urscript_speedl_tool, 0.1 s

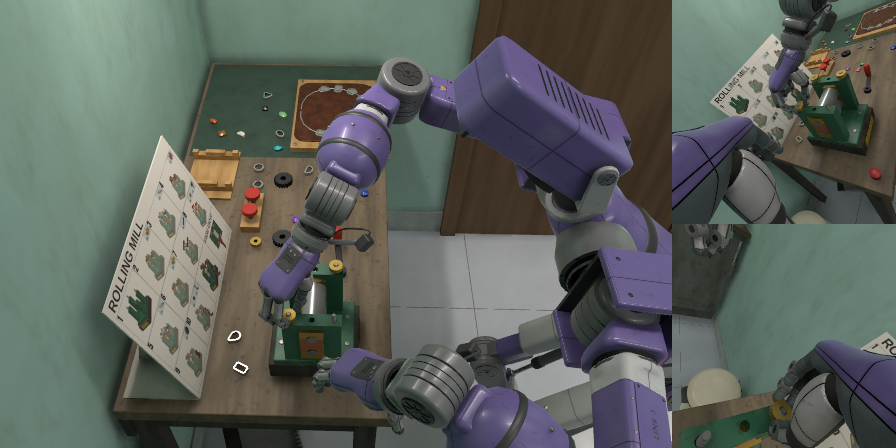R -85 903 608, -4 100 -4, -73 -6 -69, 17, tips 15 31 123, 24 63 124, 7 64 124, -10 40 59. L 35 823 409, 0 100 0, 75 0 -66, 96, tips 15 12 123, 21 -106 124, 4 -106 125, -13 -107 122. Base. Camera 1095, 0 74 67, 100 1 0

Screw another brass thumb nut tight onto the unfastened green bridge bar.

speedl(in_tool([0.004, -0.006, 0.000, -0.05, 0.03, 0.65]), a=5) # right
rq_move(249) # right
set_thumb([0.000, 0.000, 0.000]) # right
set_index([0.000, 0.000, 0.000]) # right
set_middle([0.000, 0.000, 0.000]) # right
set_ring([0.000, 0.000, 0.000]) # right
speedl(in_tool([0.000, 0.000, 0.000, 0.00, 0.00, 0.00]), a=5) # left
rq_move(0) # left
set_thumb([0.000, 0.000, 0.000]) # left
set_index([0.000, 0.000, 0.000]) # left
set_middle([0.000, 0.000, 0.000]) # left
set_ring([0.000, 0.000, 0.000]) # left
set_base([0.000, 0.000, 0.00])
